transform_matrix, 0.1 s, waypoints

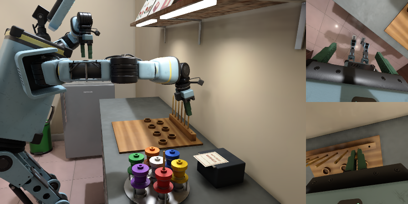R 619 -486 127, 25 -9 -96, -34 -94 0, 5. L 347 115 364, 0 0 -100, 0 -100 0, 110. Base. Camera -129 -1251 456, 56 79 -26, 82 -57 1
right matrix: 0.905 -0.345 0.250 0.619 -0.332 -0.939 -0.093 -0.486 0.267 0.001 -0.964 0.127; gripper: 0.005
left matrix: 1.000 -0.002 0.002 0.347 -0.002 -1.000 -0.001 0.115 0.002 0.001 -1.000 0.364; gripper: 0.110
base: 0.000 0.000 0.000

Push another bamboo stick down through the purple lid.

right matrix: 0.902 -0.350 0.252 0.618 -0.336 -0.937 -0.096 -0.486 0.270 0.002 -0.963 0.150; gripper: 0.000
left matrix: 1.000 -0.001 0.000 0.348 -0.001 -1.000 0.000 0.114 0.000 0.000 -1.000 0.364
